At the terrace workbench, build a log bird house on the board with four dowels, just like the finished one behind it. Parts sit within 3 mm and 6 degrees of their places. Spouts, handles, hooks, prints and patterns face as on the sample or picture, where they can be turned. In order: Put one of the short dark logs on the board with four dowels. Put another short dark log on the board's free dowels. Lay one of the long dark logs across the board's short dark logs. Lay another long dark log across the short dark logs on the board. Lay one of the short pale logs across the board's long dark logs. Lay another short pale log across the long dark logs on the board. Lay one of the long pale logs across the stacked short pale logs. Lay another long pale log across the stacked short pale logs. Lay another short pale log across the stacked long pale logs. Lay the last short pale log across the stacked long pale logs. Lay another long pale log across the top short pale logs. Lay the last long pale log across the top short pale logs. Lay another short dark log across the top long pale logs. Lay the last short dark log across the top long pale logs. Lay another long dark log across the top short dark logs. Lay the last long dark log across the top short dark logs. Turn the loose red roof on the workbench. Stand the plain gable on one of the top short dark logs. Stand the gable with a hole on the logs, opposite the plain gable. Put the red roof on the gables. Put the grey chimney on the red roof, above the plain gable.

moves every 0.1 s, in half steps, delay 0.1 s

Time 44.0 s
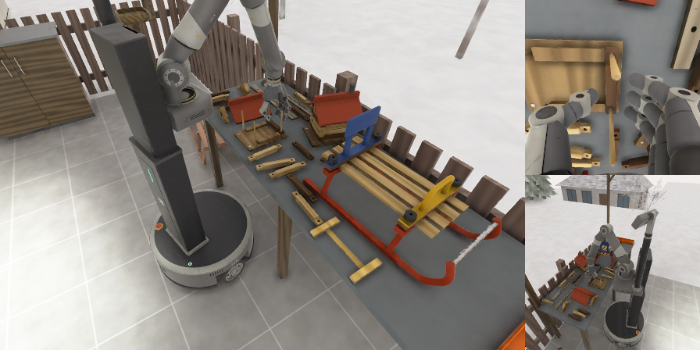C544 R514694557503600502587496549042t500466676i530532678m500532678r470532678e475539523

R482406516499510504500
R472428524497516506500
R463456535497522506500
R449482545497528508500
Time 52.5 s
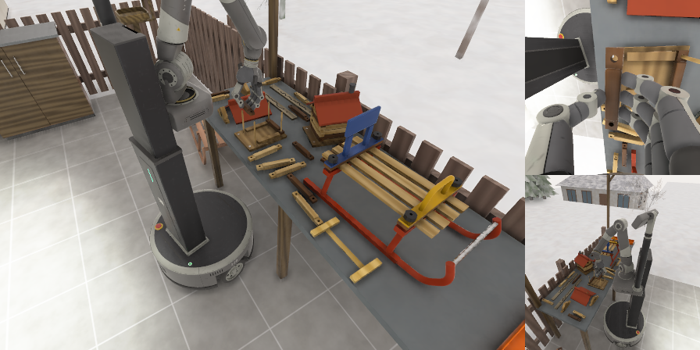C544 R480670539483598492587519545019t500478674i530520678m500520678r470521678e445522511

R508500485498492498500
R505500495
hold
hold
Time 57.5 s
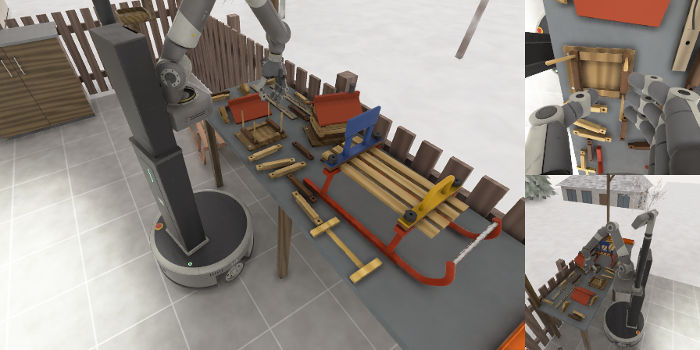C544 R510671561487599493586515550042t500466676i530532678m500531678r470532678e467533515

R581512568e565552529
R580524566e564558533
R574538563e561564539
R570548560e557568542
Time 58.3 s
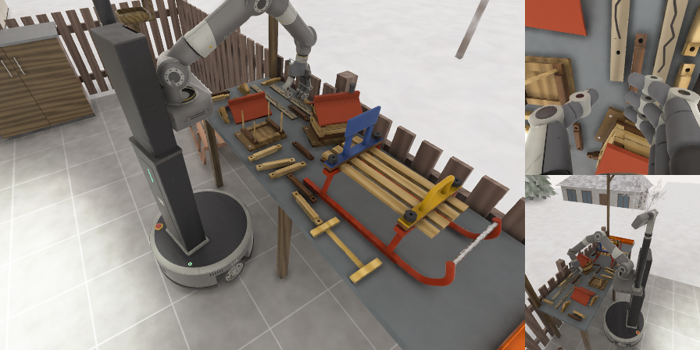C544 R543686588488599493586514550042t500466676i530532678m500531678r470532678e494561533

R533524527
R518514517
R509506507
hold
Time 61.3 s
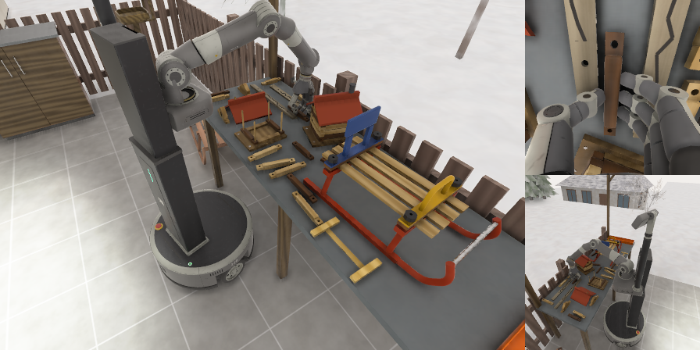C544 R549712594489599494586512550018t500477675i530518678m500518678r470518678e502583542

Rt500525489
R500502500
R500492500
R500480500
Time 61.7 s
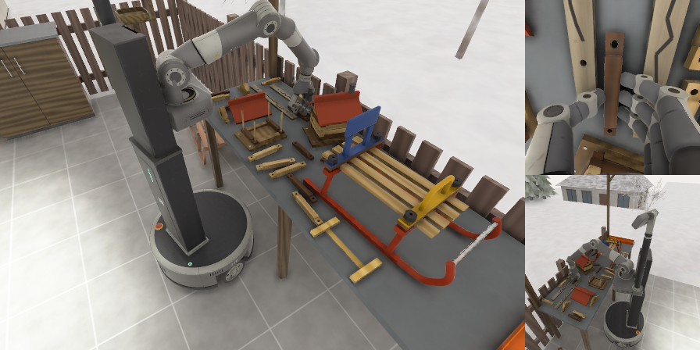C544 R549712594490599494586512550018t500477675i530518678m500518678r470518678e502582541

R498456498
R496434497500502500500e488460484
R493414495500506500500e481444479
R485404492500510502500e473434478
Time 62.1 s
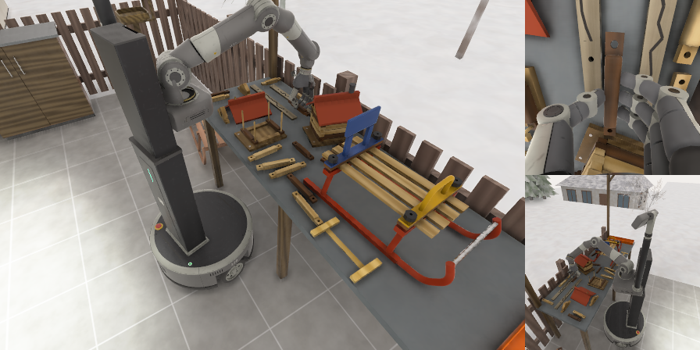C544 R549701593490599495586511549018t500478675i530518678m500518678r470518678e500576539

R483398490500514500500e467430477
R480398487500516500500e463430477
R474404484498518502500e461434476
R469418479498524502500
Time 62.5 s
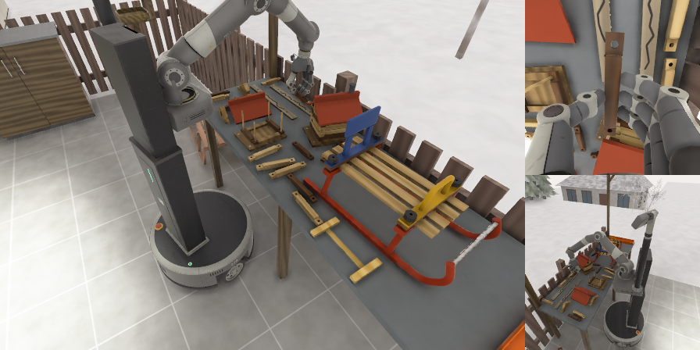C544 R545678591490599496591511539018t500478675i530518678m500518678r470518678e493561534

R463444477500530500500
R455466474500534500500
R452486469500536502500
R454498469500536500500
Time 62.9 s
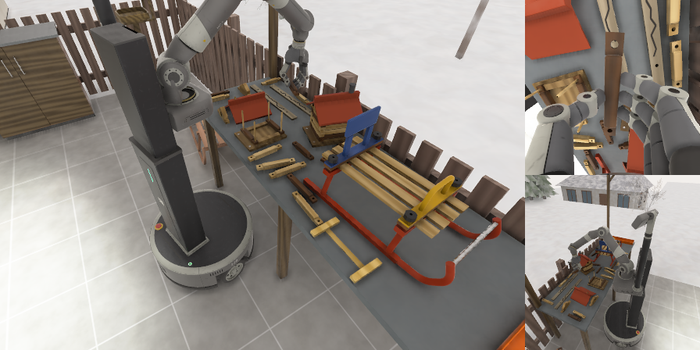C544 R536667585490599498598510517018t500478675i530518678m500518678r470518678e484548529

R454502471500536500500
R452500471500536500500
R452500471500536500500
R454500469500536500500
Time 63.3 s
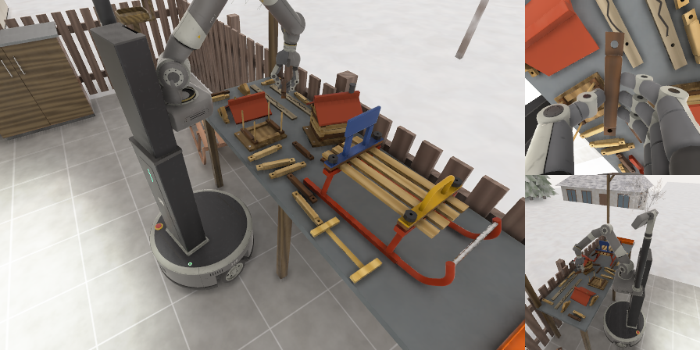C544 R525668579490600501599510489018t500478675i530518678m500518678r470518678e475539525

R454502469498536500500
R452502471498536500500
R451502473500536500500
R454500471500536500500
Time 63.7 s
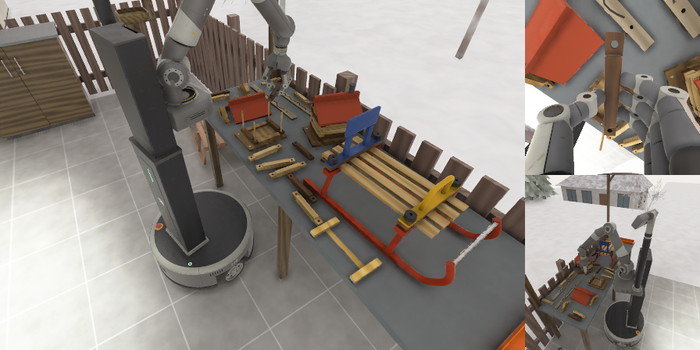C544 R515668573492600503592509462018t500478675i530518678m500518678r470518678e466533523

R454500469500536500500
R452502471498536500500
R452502471498534500500
R452500471500534500500
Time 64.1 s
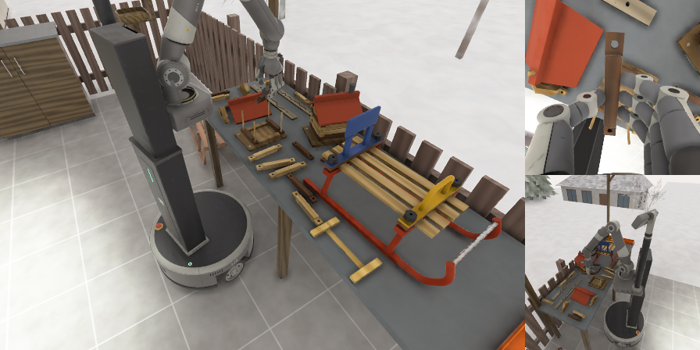C544 R504669566494600505578508438018t500478675i530518678m500518678r470518678e457528521

R454500471500534502500
R457502474498532502500
R464502481498528500500
R472502484498522500500t500524490i500486495m500486495r500486495
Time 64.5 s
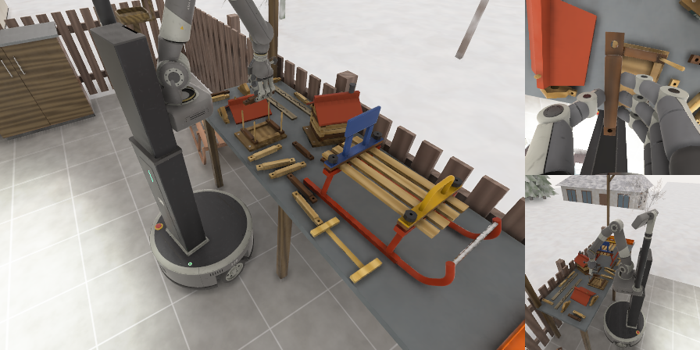C544 R494669560495600506560508420018t500478675i530518678m500518678r470518678e448524520

R482502487500514502500
R489502492500508500500
hold
hold
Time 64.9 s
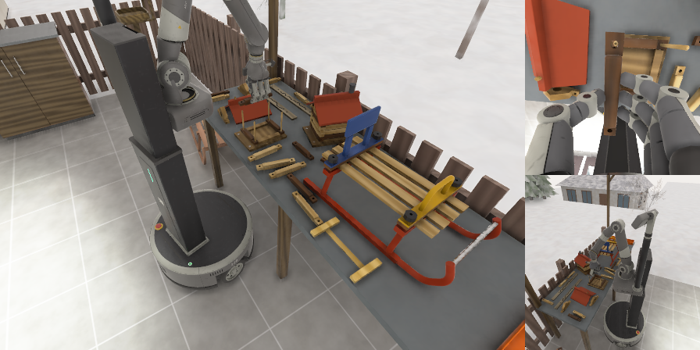C544 R491669558496600506551508414018t500477675i530518678m500518678r470518678e444522519

hold
hold
R500510500
R500520502
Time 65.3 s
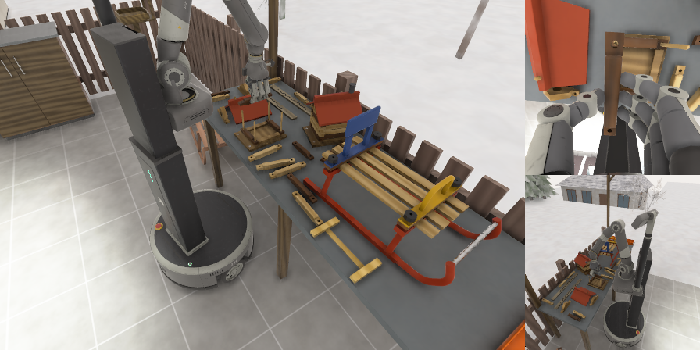C544 R491669558496600506551507415018t500477675i530518678m500518678r470518678e444522519

R500530502
R500536500500500498500e534512505
R500538500
R500538500
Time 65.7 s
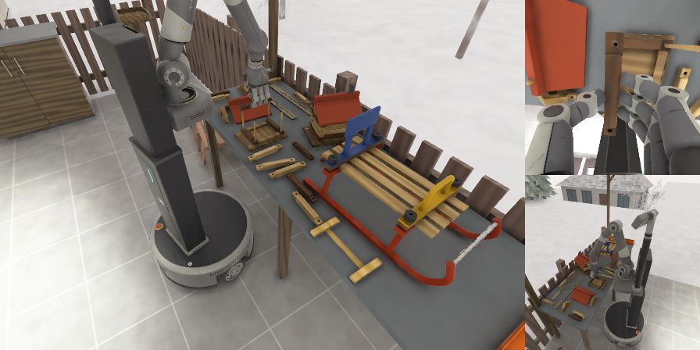C544 R491677558496600506551507415018t500478675i530518678m500518678r470518678e450524520

R500548500
R500562500
R500572500
R500576502
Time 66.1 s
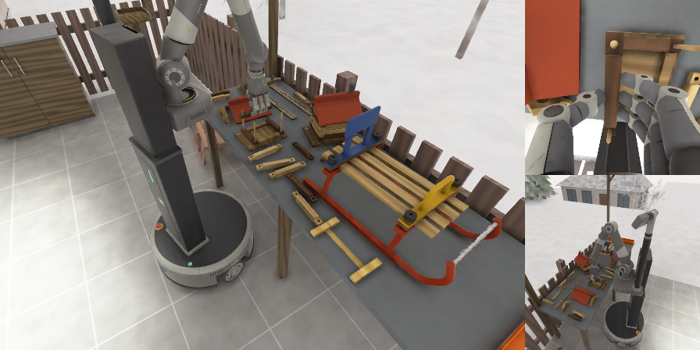C544 R491689558496600506552507415018t500478675i530518678m500518678r470518678e460529524

R500568502
R498556502
R498538502
R498522502
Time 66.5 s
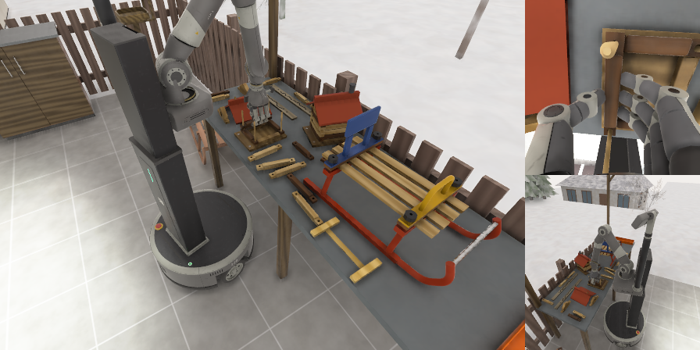C544 R490703558496600506551507414018t500478675i530518678m500518678r470518678e472539532

hold
R500502502500500500500
hold
hold
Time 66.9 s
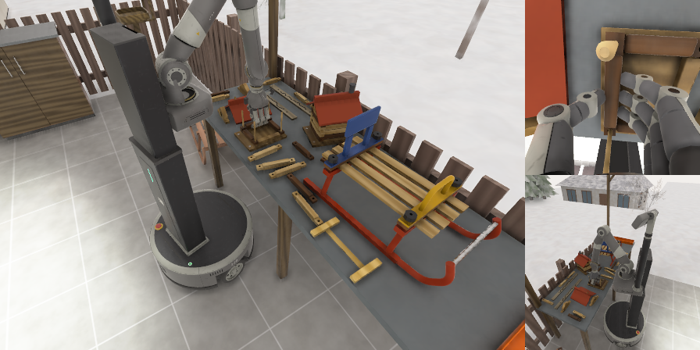C544 R491705558497600506551507414018t500478675i530518678m500518678r470518678e474541534

Rt500512495i500493497m500493497r500493497
Rt500499500i500499500m500499500r500499500
Rt500498500i500501500m500501500r500501500
Rt500498500i500503500m500503500r500503500
Rt500497500i500504500m500504500r500504500
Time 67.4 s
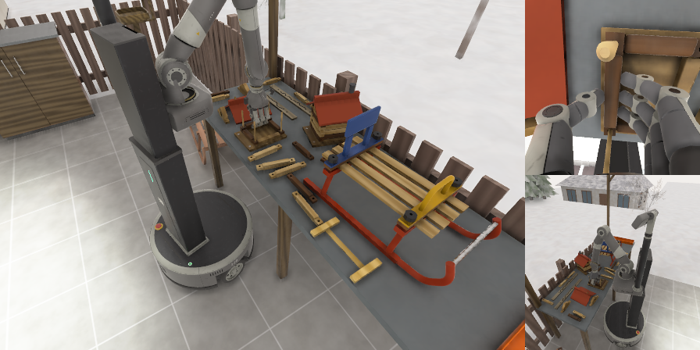C544 R491705558497600506551507414021t500476675i530519678m500519678r470520678e474541534

hold
Rt500499500
Ri500503500m500503500r500503500
Rt500499500
hold
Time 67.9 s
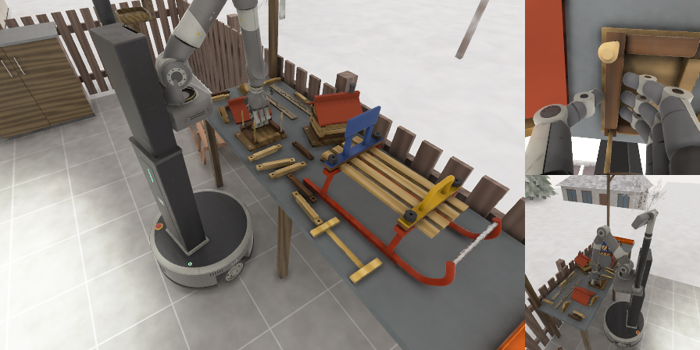C544 R490705559496600506551507414028t500473675i530524678m500524678r470524678e474541534

Rt500499501
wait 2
R500490500t500494500i500506500m500506500r500506500
R500476498
R505456497
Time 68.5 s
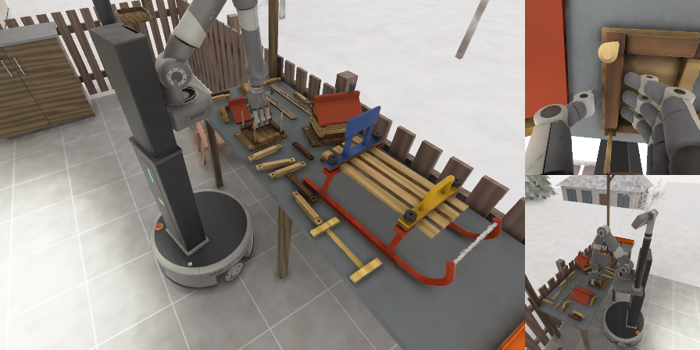C544 R491704559496600506551507414032t500472676i530526678m500526678r470526678e474540534

R509438493
R523422483500498500500e450456442
R534414474
R547414468500496502500
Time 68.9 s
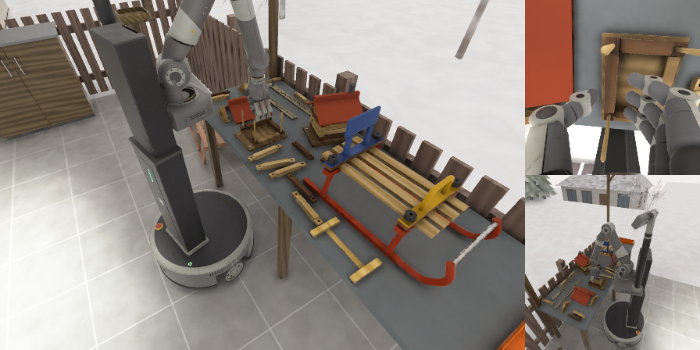C544 R493691557497600506552507415042t500467676i530531678m500531678r470531678e464532525

R553420465502494502500
R564434459502494502500
R574448450500494502500
R582462445500494502500
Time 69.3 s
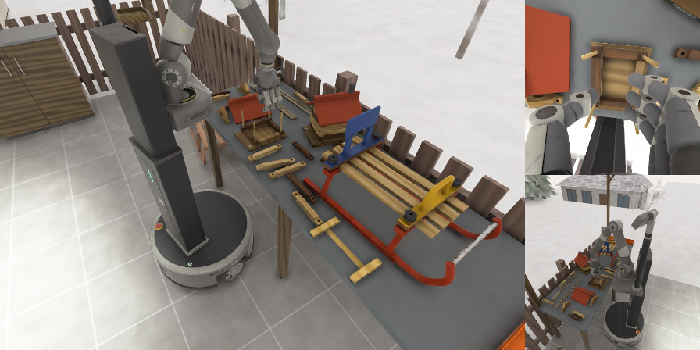C544 R505674549496600507555508417042t500466676i530531678m500531678r470531678e455526515

R585472443502494502500
R585476441502494502500
R585478443500494500500e536518471
R585478443500494500500
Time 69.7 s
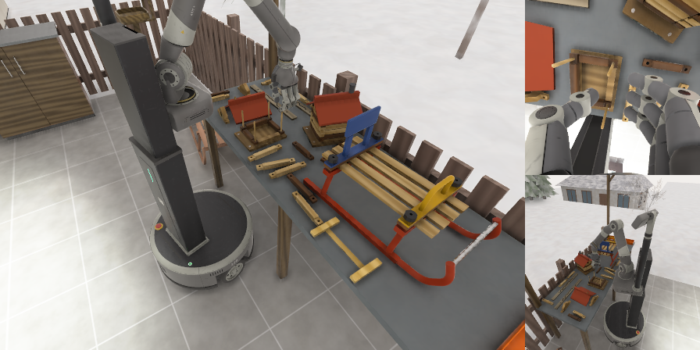C544 R523666536494600508559510420042t500466676i530531678m500531678r470531678e460528510

R585482443500492500500
R585492441500492500500
R585504443502494500500
R585516441502494500500
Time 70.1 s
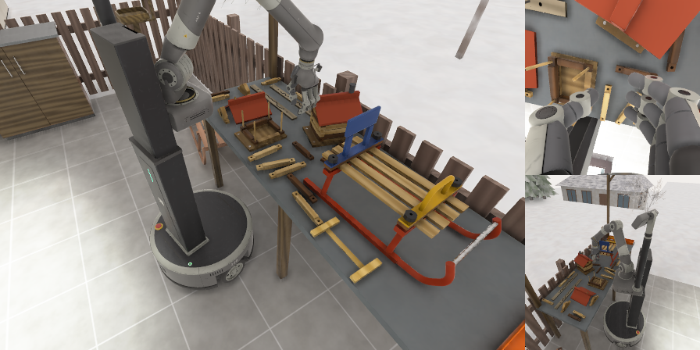C544 R542663524493599508563510423042t500466676i530531678m500531678r470531678e469534504

R583526443500494500500
R580536445500494500500e563558470
R578544448500494498500e561564468
R569556453500494498500
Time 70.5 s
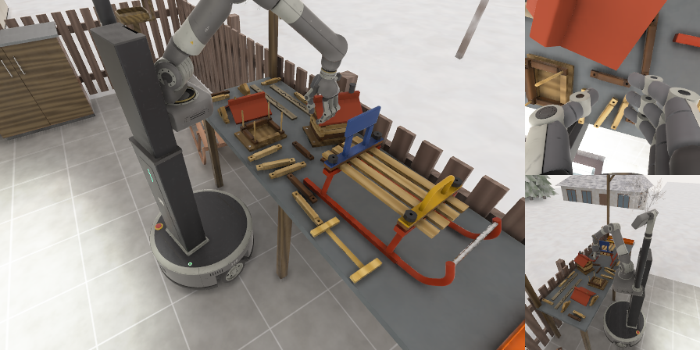C544 R560668511491599508567512426042t500466676i530531678m500531678r470531678e483545498

R558566462
R542566474500496498500
R529558482
R516540490
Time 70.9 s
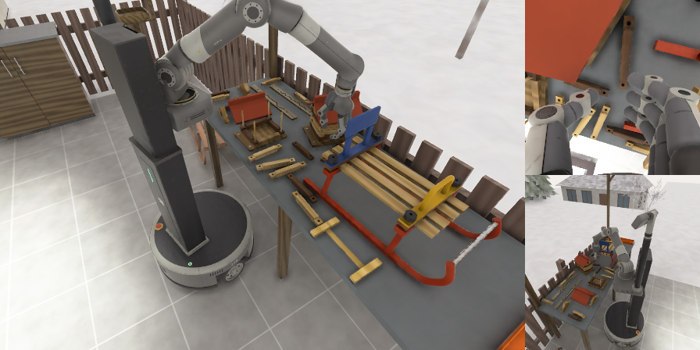C544 R573681502491599509569513429042t500466676i530531678m500531678r470531678e495560493

R509524495
R504510499
R500504500500500500500
hold
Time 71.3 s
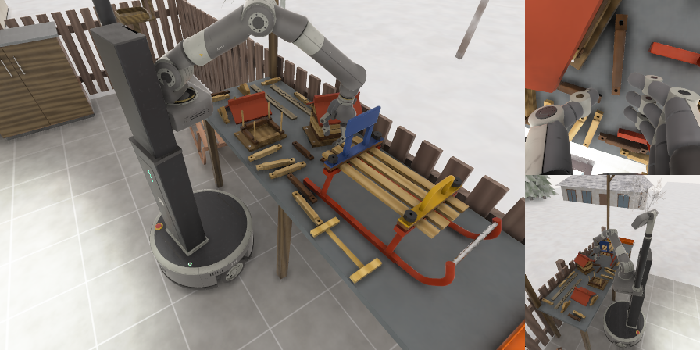C544 R576688501491599509570512429042t500466676i530531678m500531678r470531678e498565492

hold
R500506502t500504500i500496500m500496500r500496500
R500518500i500498500m500498500r500498500
R502536500t500512497i500494499m500494499r500494499
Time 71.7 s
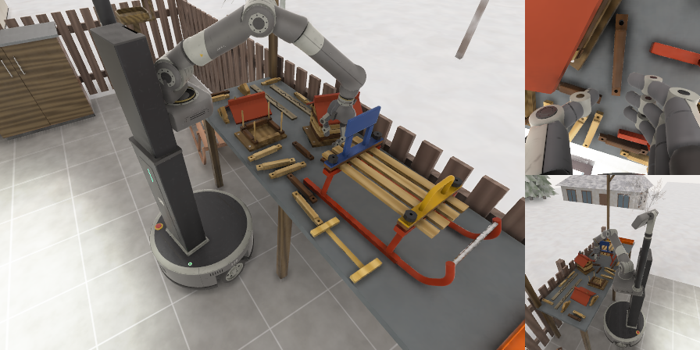C544 R576689501491599509570512429039t500468676i530530678m500530678r470530678e499566492

R502552500t500503500i500498500m500498500r500498500
R500566500t500511497i500493499m500493499r500493499
R500572498t500498501i500501500m500501500r500501500
R500566498t500497501i500500501m500500501r500500501
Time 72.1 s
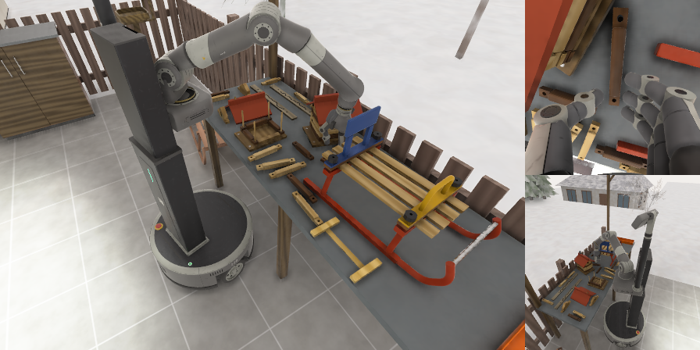C544 R576701501491599509570513429026t500476674i530525678m500525678r470525678e502572492

R500552500i500502501m500502501r500502501
R500534502e507522493
R500520500
R500508498
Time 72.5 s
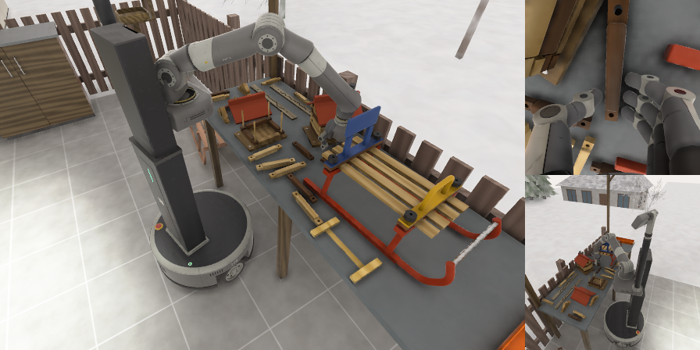C544 R576712501491599509570513429032t500472676i530527678m500527678r470527678e505580492

hold
hold
hold
Rt500504501i500495500m500495500r500495500
Ri500494500m500494500r500494500
